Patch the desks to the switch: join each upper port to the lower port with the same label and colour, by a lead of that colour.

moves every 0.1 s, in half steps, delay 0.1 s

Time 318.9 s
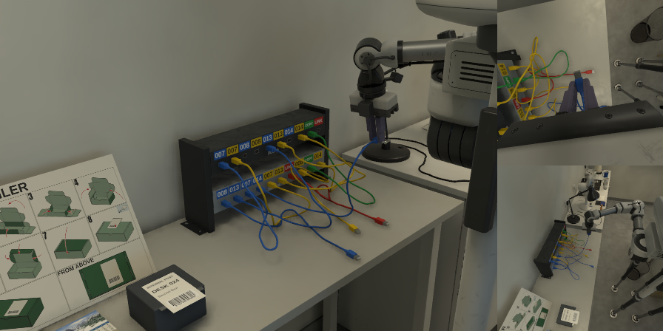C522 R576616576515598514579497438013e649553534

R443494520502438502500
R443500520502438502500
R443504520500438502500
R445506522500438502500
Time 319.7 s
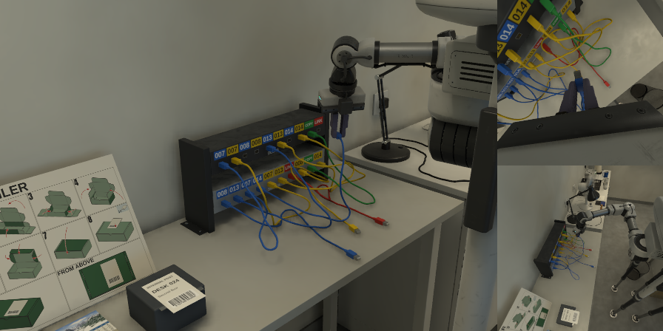C522 R551617585495598520596499527013e638561544

R445524532500438500500
R443530536500450500500
R444536540500468500500
R452532539500484500500
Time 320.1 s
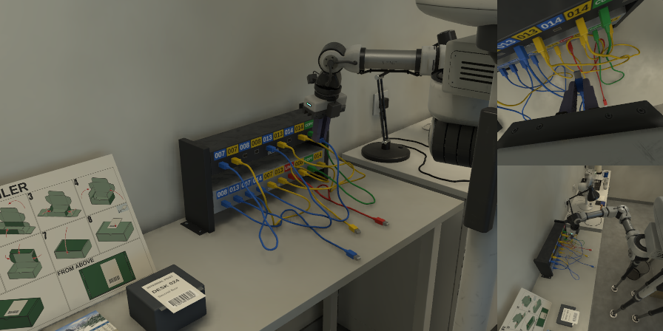C522 R539623592487598516578500562013e628567550

R465522532
R474512527502498502500
R481504521
R487500517
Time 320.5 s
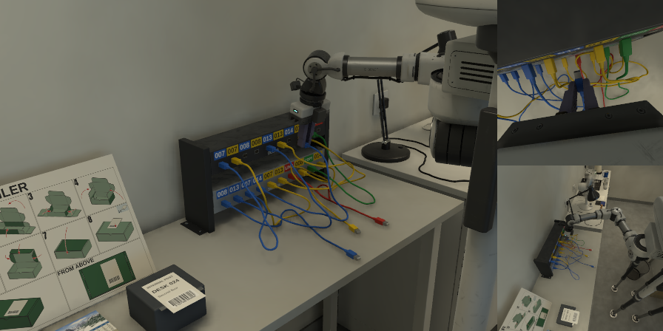C522 R532627600486598516575500566013e622569553

R490500510
R495500505
hold
hold
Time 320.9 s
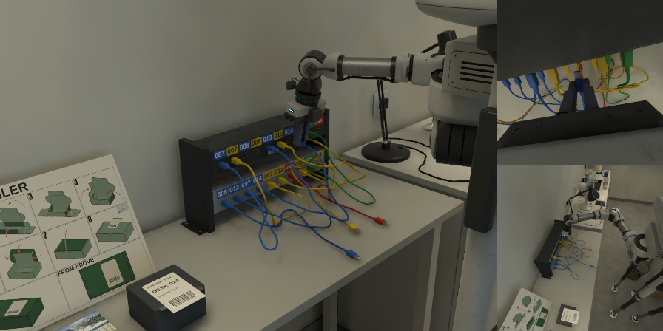C522 R530627601486598516575500566013e620570554

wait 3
R497498505
R493498507498498498500
R493498507
R493500507
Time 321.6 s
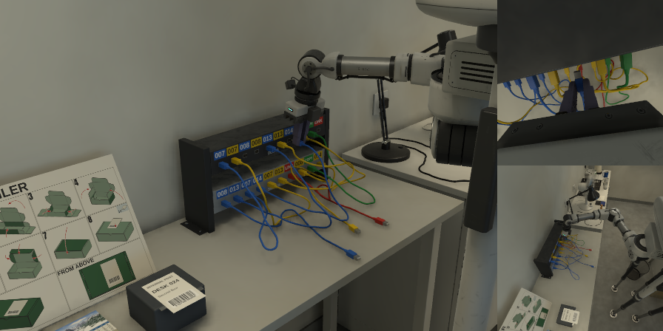C522 R529627602487598514574500567013e618569554

R495500507
R495500505
R495500505
R493500507
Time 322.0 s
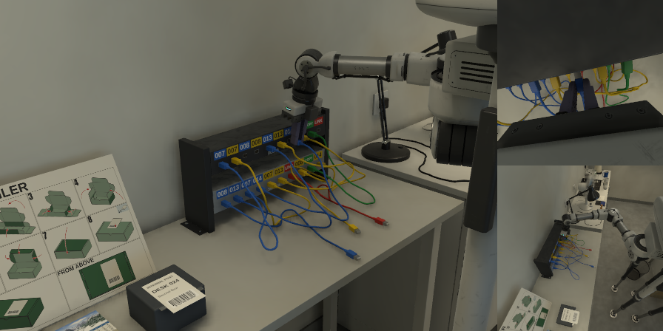C522 R528627604487598515574500567013e616569555

R493500507
R493500507
hold
hold
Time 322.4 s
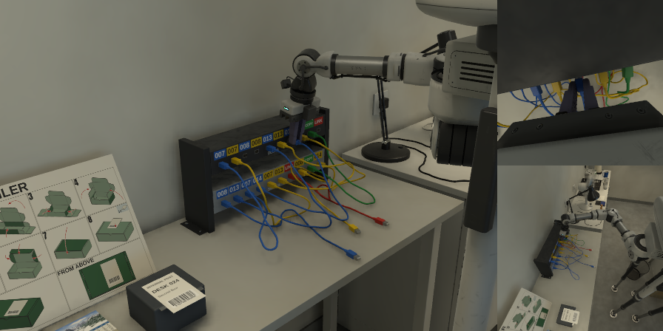C522 R527627605487598514574500567013e615570555

hold
R492500510
R485498517
R483498519
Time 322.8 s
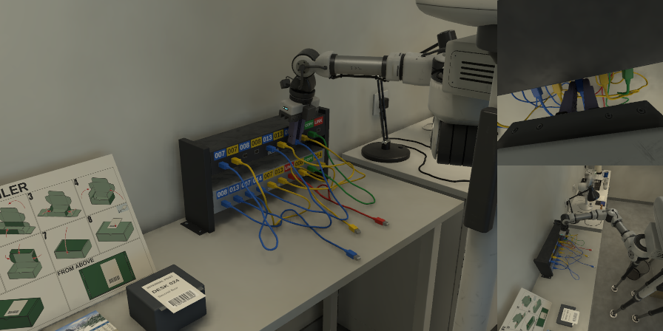C522 R527627605487598514574500567013e613570556

R481500521
R485500517
R485500519
hold
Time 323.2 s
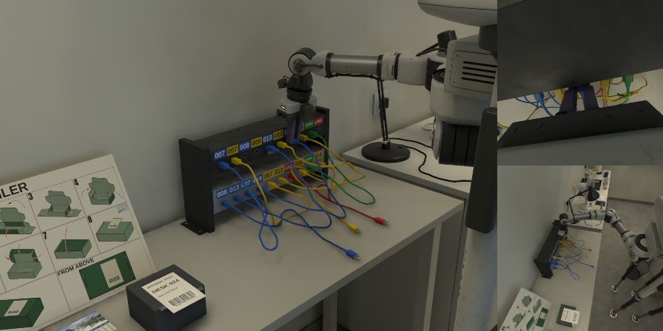C522 R526627606489599512574500567013e611570556

hold
R490500510
R497500505e514508498
R498500502
